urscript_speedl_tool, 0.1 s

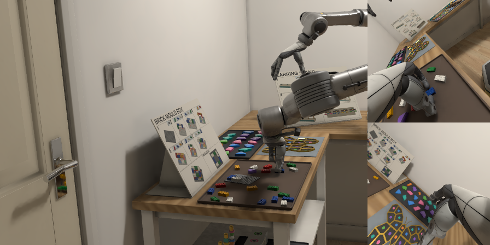R 427 231 2014, 0 100 0, -97 0 23, 104, tips 9 -10 133, 25 112 135, 7 113 135, -11 113 131. L 306 515 1639, 0 100 0, -29 0 -96, 11, tips 16 -31 122, 18 -70 124, 7 -47 80, -10 -44 71. Camera 528, -1 19 98, 100 6 0

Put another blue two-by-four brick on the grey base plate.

speedl(in_tool([0.000, 0.000, 0.000, 0.00, 0.00, 0.00]), a=5) # right
rq_move(0) # right
set_thumb([0.000, 0.000, 0.000]) # right
set_index([0.000, 0.000, 0.000]) # right
set_middle([0.000, 0.000, 0.000]) # right
set_ring([0.000, 0.000, 0.000]) # right
speedl(in_tool([0.000, 0.000, 0.000, 0.00, 0.00, 0.00]), a=5) # left
rq_move(231) # left
set_thumb([0.001, -0.022, 0.000]) # left
set_index([0.000, 0.014, 0.000]) # left
set_middle([0.000, 0.000, 0.000]) # left
set_ring([0.000, 0.000, 0.000]) # left
